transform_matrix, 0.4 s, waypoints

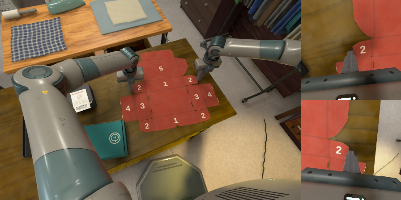R 637 -219 22, 0 -2 -100, -1 -100 2, 0. L 640 188 21, 0 1 -100, 0 -100 -1, 0. Base. Camera 214 212 781, 40 -14 -91, -21 -98 5
right matrix: 1.000 -0.013 0.002 0.637 -0.013 -1.000 -0.020 -0.219 0.002 0.020 -1.000 0.022; gripper: 0.000
left matrix: 1.000 -0.005 -0.001 0.640 -0.005 -1.000 0.013 0.188 -0.001 -0.013 -1.000 0.021; gripper: 0.000
base: 0.000 0.000 0.000

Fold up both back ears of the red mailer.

right matrix: 1.000 0.000 -0.002 0.637 0.000 -1.000 -0.001 -0.201 -0.002 0.001 -1.000 0.059
left matrix: 1.000 -0.006 0.002 0.639 -0.005 -1.000 -0.018 0.170 0.002 0.018 -1.000 0.059
base: -0.001 0.000 0.000
